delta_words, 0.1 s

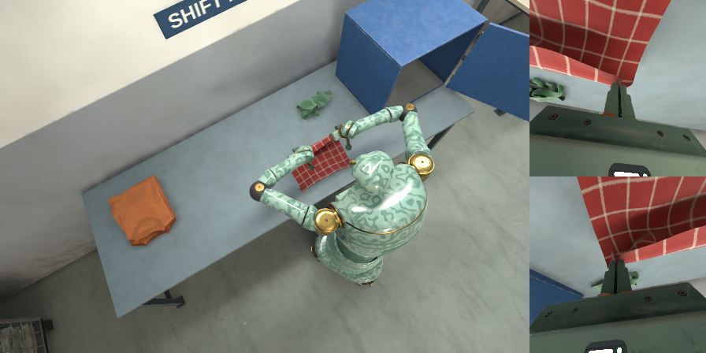R 235 1433 838, -24 88 41, -87 -1 -49, 2. L 8 1431 716, -23 88 42, -87 1 -49, 2. Base. Camera 1547, -10 92 39, 99 11 0

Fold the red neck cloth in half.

R right 6 close 2 L right 5 up 1 away 1 close 2 B502505500
